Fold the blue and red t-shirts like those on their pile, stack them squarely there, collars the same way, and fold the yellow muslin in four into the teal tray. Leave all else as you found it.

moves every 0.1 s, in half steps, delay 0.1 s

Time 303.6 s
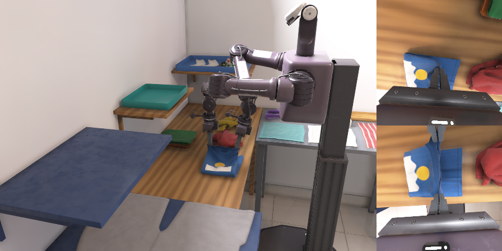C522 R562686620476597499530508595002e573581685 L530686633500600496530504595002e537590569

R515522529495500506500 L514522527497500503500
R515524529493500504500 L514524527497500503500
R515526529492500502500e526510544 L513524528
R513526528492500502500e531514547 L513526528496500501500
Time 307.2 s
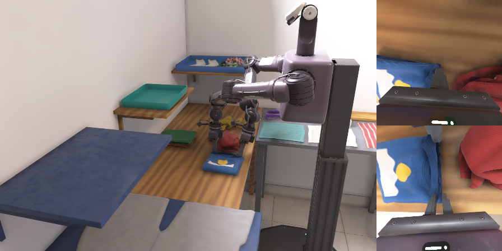C522 R569706637471595488530521593014e597601711 L536706650497599490530510595000e552603592

R502498499 L503498497e504518499
R504494505 L503492503
R505490509e523504514 L506486505
R503484511502500499500e524502516 L506476506
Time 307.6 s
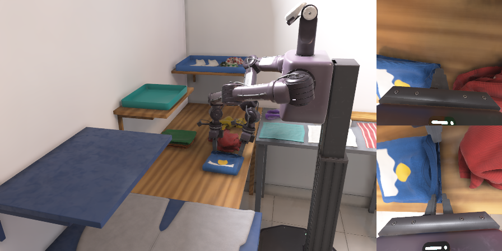C522 R569705638471595488530521593014e598600712 L536706650497599490530510595000e552606591

R505478511504500499500e515498508 L507470504502500499500
R503472503510500499500 L503466495504500499500
R500470494515500495500 L498466486508500498500
R496468480517500495500 L497466476510500497500e463470461
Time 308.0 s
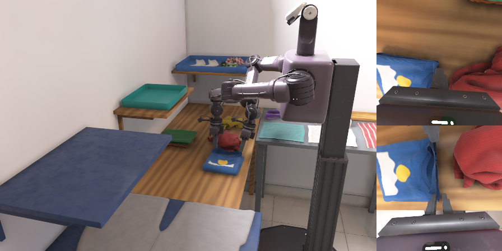C522 R570701640472595491530517594014e600600713 L537700651497600491530509595000e550602590

R494466473515500495500 L495468468508500498500e466468456
R495468468515500495500e428480434 L495472464506500498500e470470455
R496472466513500496500e432478429 L495478464506500498500e474472456
R494478466510500497500e445472435 L496484466505500496500e480478462
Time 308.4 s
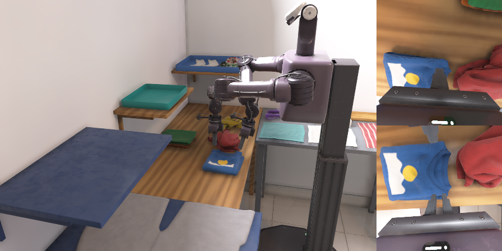C522 R569693634476597503530504595014e581596698 L536693645499600498530502595000e540594577

R493486471506500498500e461470447 L498488471
R497492484504500499500e478478469 L499492484502500499500
Re495494491
hold
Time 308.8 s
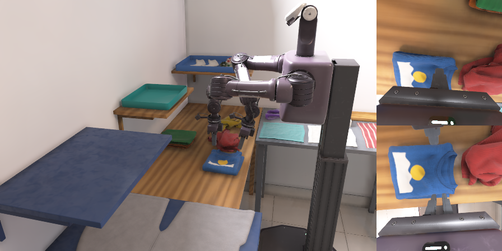C522 R567691630477597507530500595014e576592690 L535691640500600500530500595000e538592572

hold
hold
hold
L501500498
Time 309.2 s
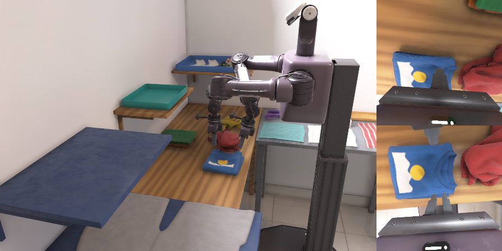C522 R567691630477597507530500595014e576592690 L535691640500600500530500595000e538592572

L501500496
hold
hold
hold
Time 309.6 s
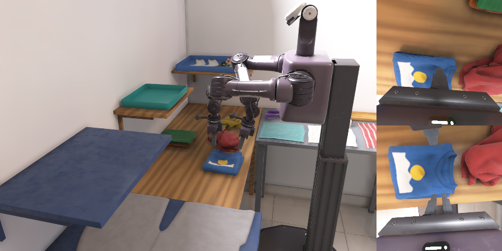C522 R567691630477597507530500595014e576592690 L535691640500600500530500595000e538592572

R501500496 L501498498 B500500499
R500500494 L498498492500498500500 B500500497
R497498490500498500500 L496500487 B500500493
R496498487500494500500 L495500483500496500500 B500500489
R495498485500494500500 L493498479500494500500 B500500486
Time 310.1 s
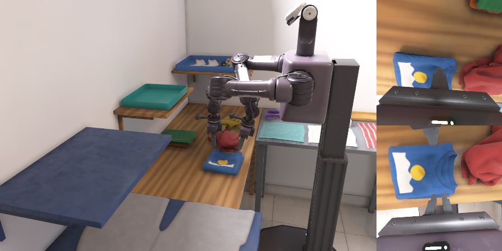C522 R567691630477597507530500595014e576592690 L534691640500600500530500595000e537592572

R494500483500494500500 L492498475500494500500 B500500484
R493500479500492500500 L490498472500492500500 B500500481
R492498477500492500500 L489498468500492500500 B500500479
R492498477501492502500 L488498466500492500500 B500500479
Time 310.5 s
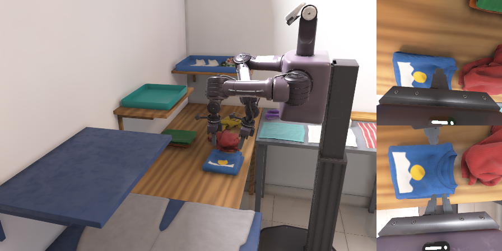C522 R567691630477597507530500595014e580592691 L535691640500600500530500595000e534592572

R491500478501492502500 L490500468500492500500 B500500479
R491500478500492500500 L489500468500492500500 B500500479
R493498479500492500500 L489498470500492500500 B500500480
R494498481500492500500 L491498471500492500500 B500500481
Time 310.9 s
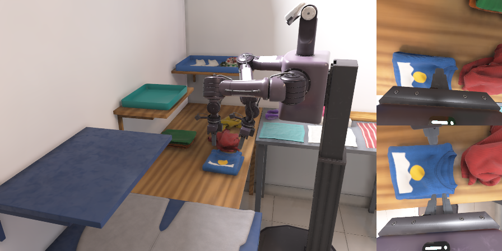C522 R567691630477597508530500595014e584593691 L535691640500600500530500595000e531592572

R494498483500494500500 L493498475500494500500 B500500483
R495498485500496500500 L495500480498494501500 B500500486
R496500488500496500500 L495500485 B500500490
R499500494 L497498490500498500500 B500500493
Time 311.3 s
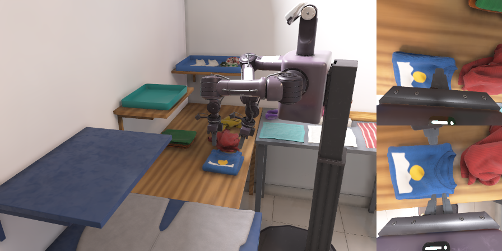C522 R568691630477597508531500595014e587593691 L535691640500600500530500595000e528592573

R501498497500498500500 L499498494
R501498497
hold
hold
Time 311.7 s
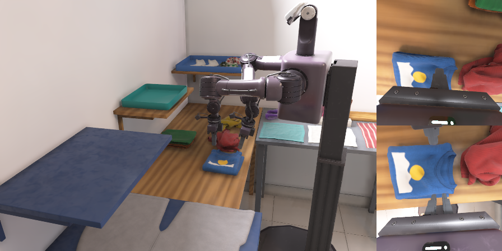C522 R568691630477597508530500595014e588593691 L535691640500600500531500595000e527592573

hold
L502498499
R502498499
Re502502504 Le499504503
Re502506504 Le500508500
Re503508505 L502496499e497510499
R502496499e503508505 Le499512498
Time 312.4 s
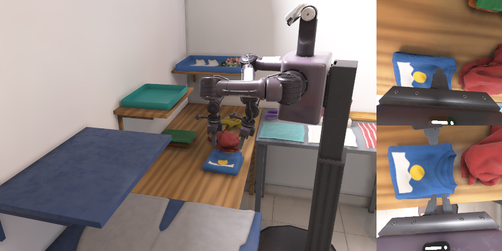C522 R568691630477597508530500595014e588594691 L535691640500600500531500595000e527593573

Re503510505 Le499514498
Re503512505 Le499514498
Re503514505 Le501516497
Re503512505 Le501516497
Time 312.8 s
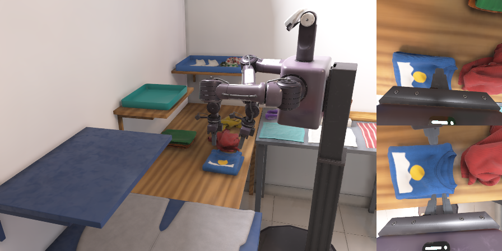C522 R568691630477597507530500595014e589596692 L535691640500600500531500595000e527595572

Re505516506 Le501520497
Re505518506 Le501522497
Re506520508 Le501524497
Re507518505 Le501520497
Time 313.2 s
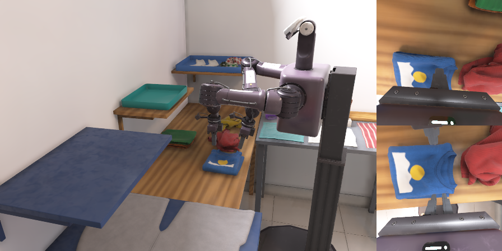C522 R568691630477597508530500595014e589599692 L535691640500600500531500595000e527599571

Re507518505 Le502522499
Re507518505 Le502524499
Re507518505 Le502522499
Re507518505 Le503518501
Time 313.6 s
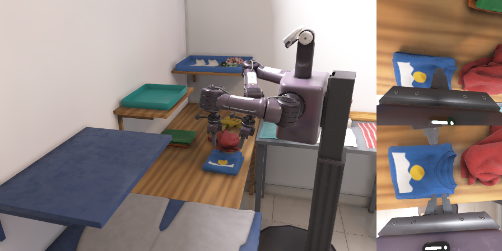C522 R568690630477597508530500595014e591603693 L535691640500600500531500595000e527604569

Re509516504 Le503518501
Re509512504 Le504522500
Re511512503 L502500499e504522500
R502500499e511510503 Le504518500
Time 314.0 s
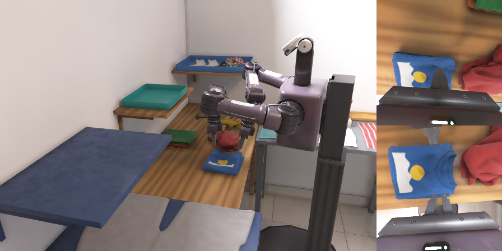C522 R568691630477597508530500595014e592606694 L535691640500600500531500595000e527608569

Re510506502 Le504512500
Re508504503 Le504506503
Re505506502 L502500499e504504503
Le504504503
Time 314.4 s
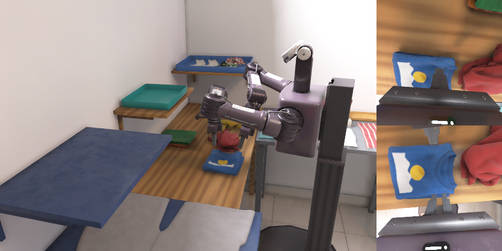C522 R568691630477597508530500595014e594607694 L535691640500600500531500595000e528611568

hold
hold
hold
R502502499
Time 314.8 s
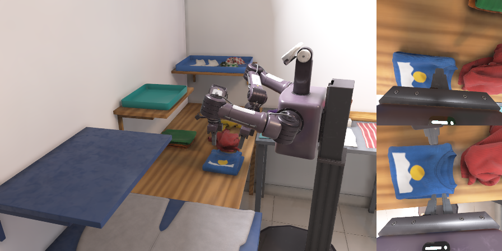C522 R568690630477597508530500595014e595608694 L535691640500600500531500595000e529611568

hold
hold
R503504501497500499535e508496507 L501504502497500499540
R502508504496500500500e514494513 L503508505495500498540e508494520
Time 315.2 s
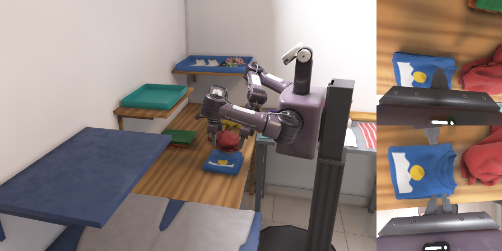C522 R568691630477597507530500595014e595608694 L535691640500600500531500595000e529611568

R503512510493500499500e518498522 L503512510495500498540e513492529
R504516512490500498500e524504528 L502516512492498497540e515492537
R504520512487498498500e529502534 L503520514489498497540e522492550
R503522514486498496500e534502534 L502522517486498496528e526490559
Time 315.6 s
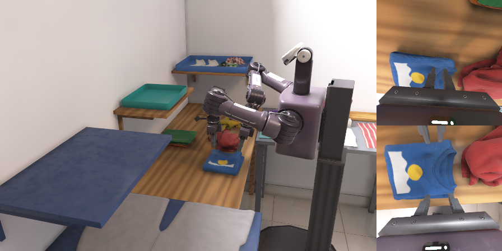C522 R568694632478598501530505595049e598607698 L535694643503600494530505595025e531609574

R503522514486498496500e533512537 L500524518486498496500e531492563
R503524514486500496500 L500524518486500496500e533500564
R504522512487500498500 L501520515487500498500e532504558
R503518510490500498500 L502518512489498497500e530506550
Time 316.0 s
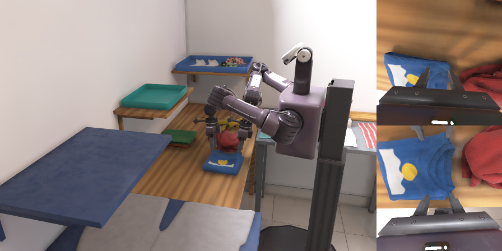C522 R568700635481598491530514594049e605610706 L535700647506598483530515594045e537608586

R503512505492500497500 L502512508492500497500e525508539
R501508502495500498500 L501508506e519504528
hold
R502500499 L501500497500498500500
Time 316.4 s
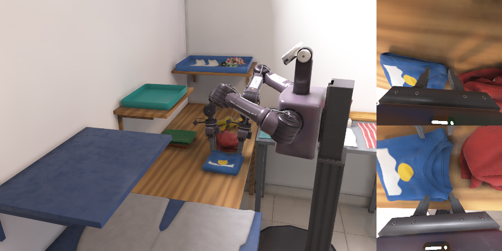C522 R568702637483597486530519594049e610614710 L535702649507597478530519594045e543608595

hold
L501500497500500500500
hold
hold
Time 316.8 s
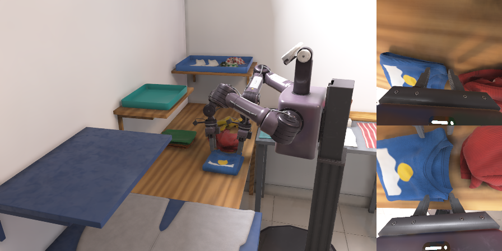C522 R568702637483597486530519594049e610614710 L535702649508597478529519594045e543608595

R501504497 L503502496
R503508496 L503506496e505500504
R503512494 L503512496e505498506
R503514494500498500500 L504514495e504502507
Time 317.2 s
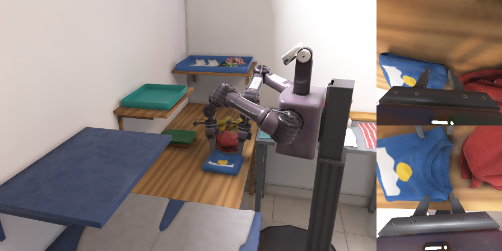C522 R569704637483597486530519594049e610614710 L535703649508597478529519594045e543608595

R504516495 L504516495e501508506
R504518495 L504516495
R502514495 L503514496
R503508496 L501508497
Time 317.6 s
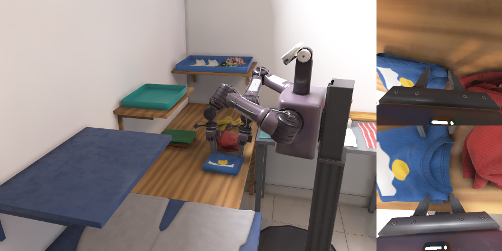C522 R569707636483597486529519594049e608616710 L536707649508597478529519594045e543609596

L501504497
hold
R501500497
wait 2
L500500496
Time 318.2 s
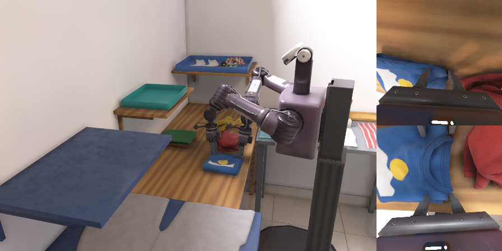C522 R569708636483597486529519594049e608617710 L536708649508597478529519594045e543610596

R501500497 L500502496
R501502497 L503504496
L503506496
L503506496
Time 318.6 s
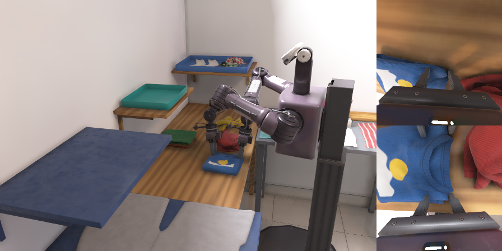C522 R569709636483597486529519594049e608617710 L536709648508597478529519594045e543610596

R499502498 L502506495
R499502498
hold
R501502497
hold
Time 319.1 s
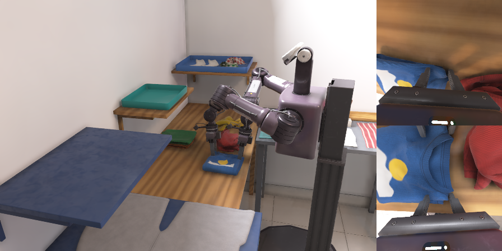C522 R569709636483597486529519594049e607618710 L536709648507597479529518594045e542610595

hold
R501502497498500501500
hold
R500502496500500500490 L502506495497500499490
R498502492500500500490 L500504491
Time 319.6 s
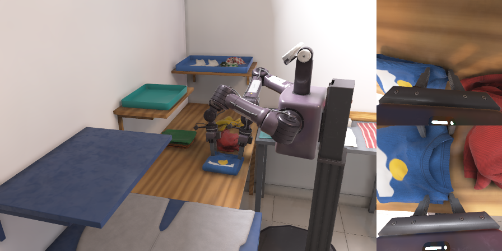C522 R569709636482597485529519594049e608618710 L536709648507597479529518594045e542610595

R497502490498500501490 L499504489
R497502490498500501500
R498500488 L500504487
R500500491500500500490 L500504487500500500490
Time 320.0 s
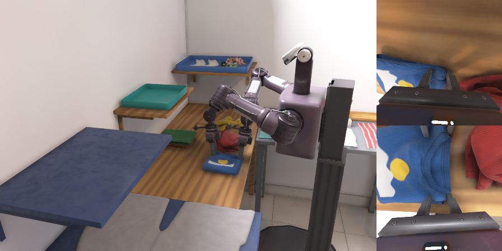C522 R569709635483597486529519594039e607618709 L535709648508597478529519594036e542610595

R500500491500500500490 L501504488500500500490
R499500494500500500490 L502502495500500500497
R498502492 L500502491500500500490
R497500486500500500490 L499502485500500500490
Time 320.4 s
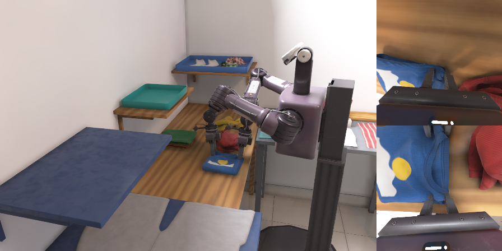C522 R568709633483597485529519594029e605618708 L535709646508597478529519594026e542610594

R496500484500500500490 L498502483500500500490
R497500490500500500490
R501500497500500500490 L499504494500500500490
R502502499500500500490 L501504497500500500492
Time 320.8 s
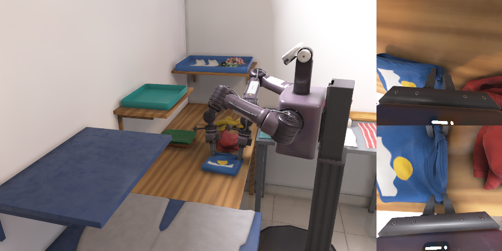C522 R568709631483597485529519594020e604618707 L535709644508597478529519594017e540609592

R502504499500500500490 L501504497500500500492
R499504498500500500490 L501506497500500500491
R499504498500500500494 L501506497500500500495
R501506497500500500494 L501506497502500499495
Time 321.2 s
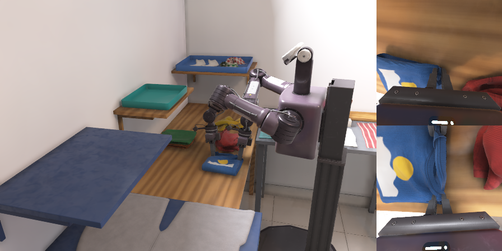C522 R568709631482597485529520594012e604619707 L534709644507597477529520594010e541609593

R502506499502500499494 L501506497502500499495
R502504499502500499495
hold
L501506497
hold
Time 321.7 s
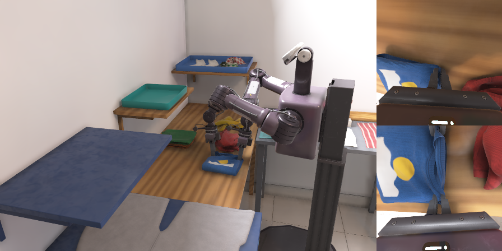C522 R568709631482597485529519594008e603618707 L535709644508597478529519594006e540609592

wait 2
R499500498 L501502497
R499494498 L500496496
R501486497504500498500 L500488496502500499500
R503478496 L500478496504500500500
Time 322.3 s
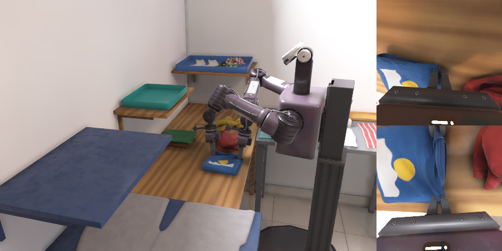C522 R568709631482597486529519594008e603618707 L534708644508597478529519594006e540609592

R502470495504500498500 L502472495506500499500
R501466497505500497500 L502468495506500499490
R500466496505500497500 L499466494504500498500
R500466496505500497500 L499468494504500498500e505474488
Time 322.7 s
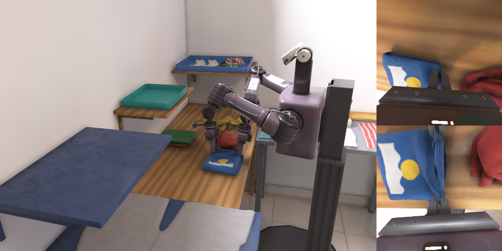C522 R568702631484598489529516594008e603614705 L534702643509598482529515594006e539606588

R499466494505500497500 L502468495505500497500e508468485
R502468495508500498500e494458476 L501466493506500499500
R501466493508500498500e497446472 L500466491506500499500
R501466493508500498500e499456476 L503468492507500496500
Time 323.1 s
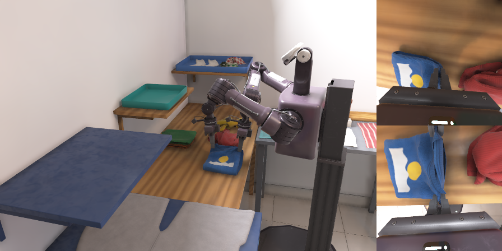C522 R567695630486599493530511595008e602607701 L534695642510598486530511595005e539599583

R501472493505500497500e499468476 L501470493505500497500
R501476493505500497500e500468478 L502474495504500500500
R502480495e501472481 L503480496504500500500
R503486496504500498500e502478487 L502486495
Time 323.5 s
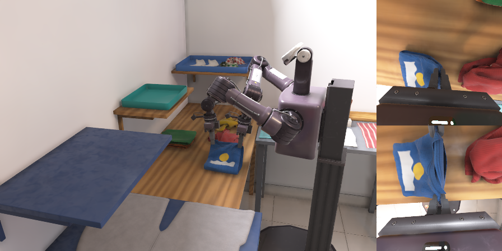C522 R567689629487599498530506595008e601598696 L534689641511599490530507595005e539596578

L501492497502500499500
R502498499 L502498499
hold
hold
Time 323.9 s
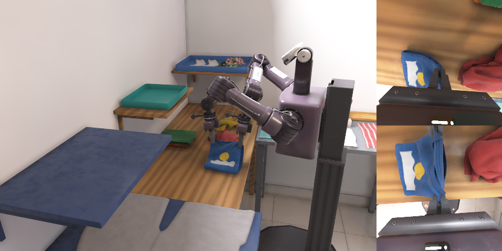C522 R567688628488599499530505595008e602595694 L534688641512599491530505595005e538595576

hold
hold
hold
R503500501 L503498501
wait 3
